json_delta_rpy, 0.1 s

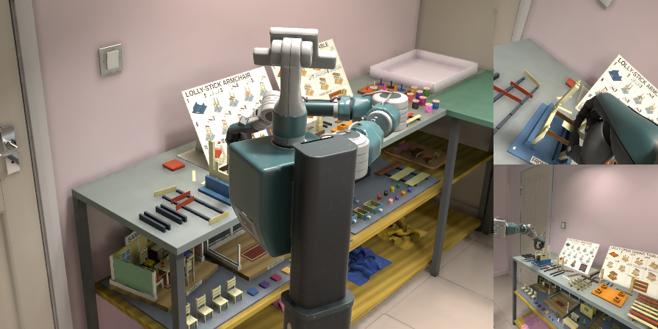R 576 -142 136, 10 4 -99, 94 32 11, 0, tips 18 34 106, 19 55 108, 6 44 65, -10 41 58, -22 41 53. Base. Camera -1165 732 1037, 80 -42 -43, -46 -89 1

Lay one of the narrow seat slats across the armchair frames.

{"arm": {"position": {"x": -0.7, "y": 3.1, "z": -2.3}}}
